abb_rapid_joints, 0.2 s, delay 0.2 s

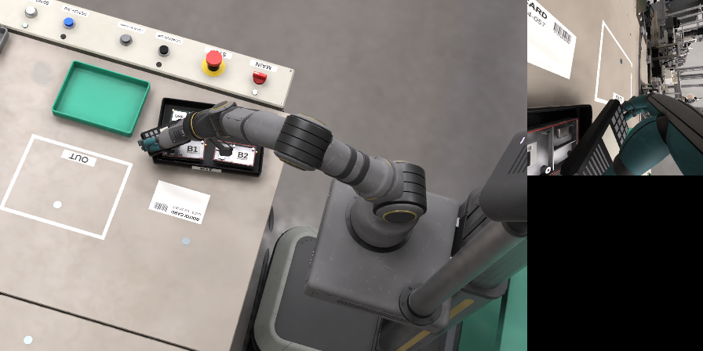R joints -13 48 -31 107 129 34 -172, 573 -87 72, 34 -39 -85, 75 66 0, 81, tips 12 -20 98, 18 94 101, 4 94 103. Torso joints 522. Camera 303 668 1708, 1 -41 -91, -96 -26 10
MoveAbsJ [-13.2,48.5,-30.9,107.2,129.0,34.2,-172.2], vmax, fine, tool0;
g_MoveTo 80.6;
Set_thumb [12.4,-20.5,98.2];
Set_index [18.4,94.2,100.9];
Set_middle [3.6,93.5,102.5];
Set_torso [522.2];

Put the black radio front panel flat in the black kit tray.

MoveAbsJ [-28.3,52.4,-50.0,125.1,148.4,40.4,-168.4], vmax, fine, tool0;
Set_thumb [12.6,6.1,105.3];
Set_index [17.6,73.8,105.7];
Set_middle [3.6,81.9,104.5];
